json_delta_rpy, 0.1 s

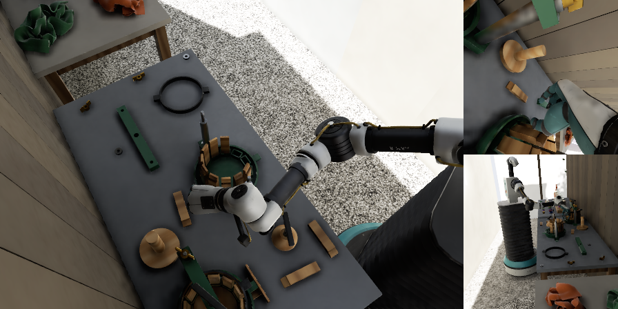R 368 -681 144, -38 -41 -83, 74 -67 -1, 22, tips 15 21 124, 15 73 125, 6 44 74, -10 40 66, -21 40 59. Base. Camera 621 -375 1104, -38 -30 -87, -60 80 -1

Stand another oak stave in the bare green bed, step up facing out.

{"arm": {"position": {"x": 11.8, "y": -8.7, "z": -15.2}, "rotation": {"roll": 2.3, "pitch": -1.9, "yaw": 1.8}}}
